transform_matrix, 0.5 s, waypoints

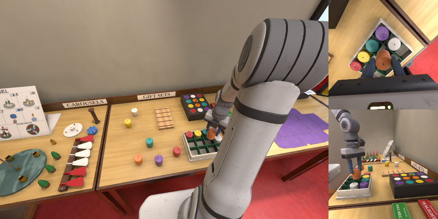R 406 -175 120, 0 0 -100, -68 -73 0, 41. Base. Camera 5 139 705, 71 -10 -69, -14 -99 0
matrix: 0.730 -0.683 -0.004 0.406 -0.683 -0.730 -0.001 -0.175 -0.002 0.003 -1.000 0.120; gripper: 0.041
base: 0.000 0.000 0.000

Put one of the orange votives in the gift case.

matrix: 0.725 -0.689 -0.007 0.399 -0.689 -0.725 0.006 -0.172 -0.009 0.000 -1.000 0.104; gripper: 0.038
base: 0.000 0.000 -0.001
